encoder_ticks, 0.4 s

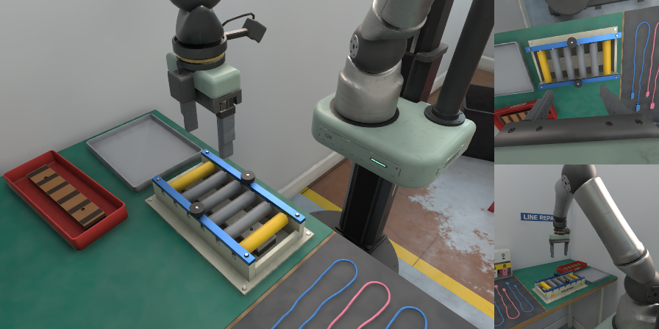R joints -54 33 -72 103 34 69 154, 514 5 206, 1 0 -100, 4 100 0, 80. Torso joints 461. Base. Camera 786 392 539, -52 -57 -64, -73 68 -1
1434,2421,1224,3220,2430,2835,3800,80,461,0,0,2048

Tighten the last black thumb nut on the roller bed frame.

1423,2400,1215,3210,2404,2853,3781,80,461,0,0,2048
